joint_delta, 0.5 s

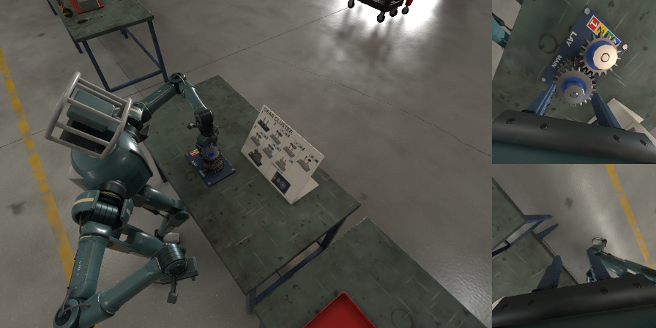R joints 137 88 -117 116 -80 107 106, 335 -417 244, 0 0 -100, -98 -22 0, 47. L joints 93 56 -89 121 -86 93 -148, 383 213 162, -1 0 -100, 55 84 0, 69. Torso joints 330. Base. Camera 537 -678 1213, 1 60 -80, 100 -3 -1

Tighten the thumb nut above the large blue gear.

R500500500500500500500500 L613566559574647589688501 B500500500
